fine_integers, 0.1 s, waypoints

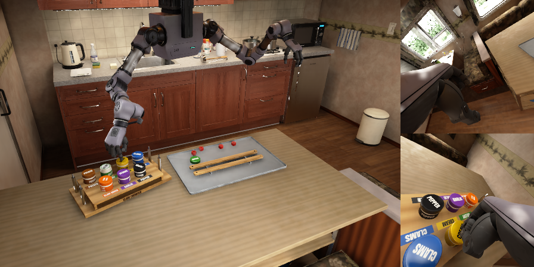R 464 -650 951, 0 0 -100, 58 -82 0, 0, tips 25 41 81, 21 51 126, 5 44 74, -11 40 66, -27 37 59. L 539 459 1214, 0 0 -100, -100 -1 0, 66, tips 15 -6 125, 24 -88 125, 5 -87 126, -11 -40 66, -27 -38 59. Base. Camera 1541 -1065 1673, -68 56 -48, 63 78 1
46424,-64958,95068,-29944,-9472,-2,0,2509,4149,8112,2073,5106,12582,500,4362,7412,-1128,3988,6626,-2701,3742,5938,53909,45908,121377,-22294,22083,32,6639,1527,-606,12463,2419,-8750,12542,500,-8740,12570,-1130,-3994,6579,-2706,-3767,5903,0,0,0

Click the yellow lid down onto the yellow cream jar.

46403,-65087,96928,-29926,-9422,143,0,2281,4240,8009,2059,4980,12517,500,4328,7382,-1119,3995,6659,-2697,3743,5929,53921,45871,121356,-22298,22085,51,6706,1532,-592,12445,2454,-8811,12538,500,-8752,12489,-1165,-3997,6501,-2715,-3780,5912,-27,12,-9
